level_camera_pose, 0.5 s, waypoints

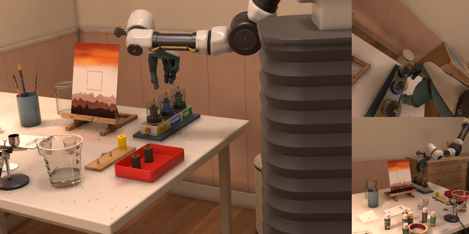R -70 454 1764, 0 100 0, 56 0 83, 51, tips 15 14 124, 24 79 126, 7 80 126, -10 40 62, -21 38 57. Base. Camera 1338, -2 31 95, 100 6 0
R483614691500600500556500583051t500500500i500500500m500500500r500500500l500500500 B500500500

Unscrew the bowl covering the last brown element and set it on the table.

R474614678500600500573500568051m500501500r500500503l500501503
